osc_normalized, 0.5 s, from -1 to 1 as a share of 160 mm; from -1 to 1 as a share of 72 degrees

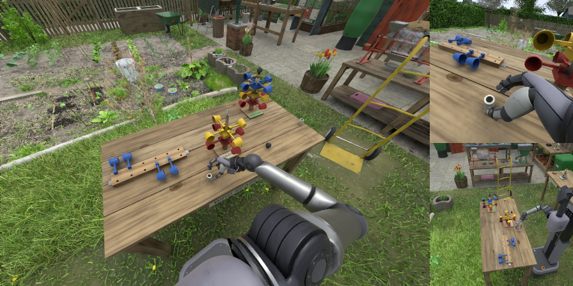R 388 -209 56, 5 64 -77, 100 -8 0, 40, tips 13 13 105, 20 65 106, 6 66 105, -8 34 55. Base. Head -33 50. Camera 114 -44 646, 54 -35 -77, -54 -84 0

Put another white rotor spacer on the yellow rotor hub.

[0.005, 0.076, -0.089, 0.000, 0.000, 0.000, 0.16, 0.001, 0.003, 0.003, 0.000, 0.000, 0.002, 0.000, 0.002, 0.000, 0.000, 0.000, 0.000, 0.000, 0.000, 0.000, 0.000, 0.000]
